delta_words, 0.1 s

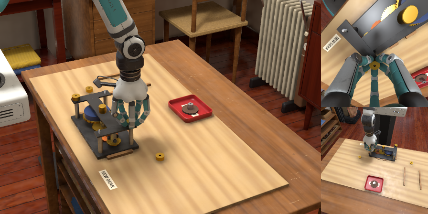R -78 882 1338, -1 100 0, 90 1 43, 20, tips 0 -18 146, 17 -5 146, 11 15 146, -10 14 146, -17 -6 146. Base. Camera 1748, 1 53 85, 100 -1 0

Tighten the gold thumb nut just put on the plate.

R right 1 away 1 cw 27 close 15t500512493i482505490m490487491r510486490l516506490 B500500500
